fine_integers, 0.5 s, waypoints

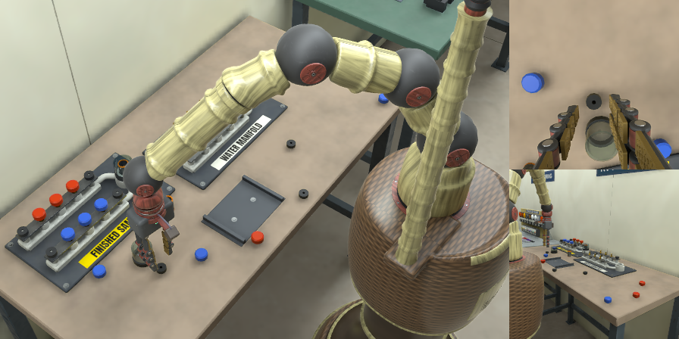R 421 526 955, 0 0 -100, 9 100 0, 40. Base. Camera -358 1042 2297, 44 -48 -76, -74 -67 0
42052,52610,95517,-1402,-31380,20,3990,0,0,0

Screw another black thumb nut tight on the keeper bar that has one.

42267,52728,90564,-1406,-31350,72,0,-5,-3,0
